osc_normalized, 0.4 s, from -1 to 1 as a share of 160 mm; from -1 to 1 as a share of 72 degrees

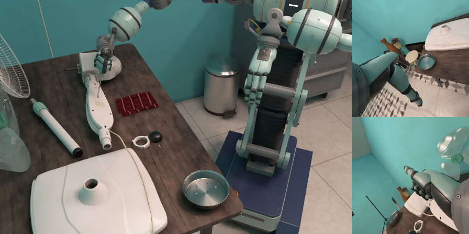R 480 -561 234, 38 91 -16, 90 -33 29, 0, tips 68 94 80, 22 48 68, 5 47 68, -12 41 63. L 517 -40 299, 0 0 -100, -100 0 0, 96, tips 15 12 123, 21 -106 124, 4 -106 125, -13 -107 122. Camera 1496 97 982, -71 -29 -64, -38 93 0

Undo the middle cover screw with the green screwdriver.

[-0.113, 0.007, -0.025, -0.042, 0.063, 0.226, 1.00, 0.000, 0.000, 0.000, -0.005, -0.007, -0.014, 0.000, 0.001, -0.008, 0.001, -0.004, -0.009, 0.000, 0.000, 0.000, 0.000, 0.000, 0.000, -1.00, 0.000, 0.000, 0.000, 0.000, 0.000, 0.000, 0.000, 0.000, 0.000, 0.000, 0.000, 0.000]
